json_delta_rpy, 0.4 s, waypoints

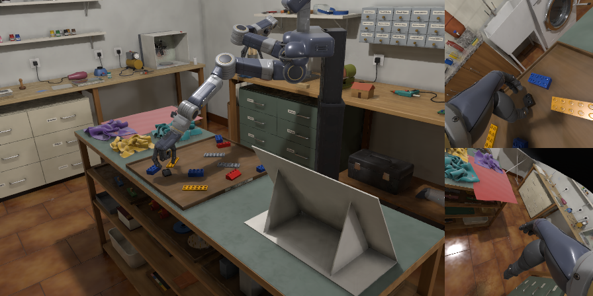R 302 -499 311, 0 0 -100, 100 0 0, 96, tips 15 -12 123, 21 106 124, 4 106 125, -13 107 122, -28 104 102. L 610 514 62, 0 0 -100, -81 -59 0, 42, tips 15 -18 124, 24 -75 125, 6 -76 126, -10 -40 66, -21 -39 60. Base. Camera 171 1853 707, 14 -91 -39, -99 -13 -5

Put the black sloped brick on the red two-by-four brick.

{"right": {"position": {"x": 0.0, "y": 0.2, "z": 0.1}, "thumb": {"thumb_x": -0.1, "thumb_y": 0.0, "thumb_z": 0.0}}, "left": {"position": {"x": 0.4, "y": 1.3, "z": -39.8}, "grip": 0.38, "thumb": {"thumb_x": 0.0, "thumb_y": -5.0, "thumb_z": 0.0}, "index": {"index_x": 0.0, "index_y": 4.0, "index_z": 0.0}, "middle": {"middle_x": 0.0, "middle_y": 5.0, "middle_z": 0.0}, "ring": {"ring_x": -0.1, "ring_y": 0.0, "ring_z": 0.0}, "little": {"little_x": 0.2, "little_y": 0.1, "little_z": 0.0}}}
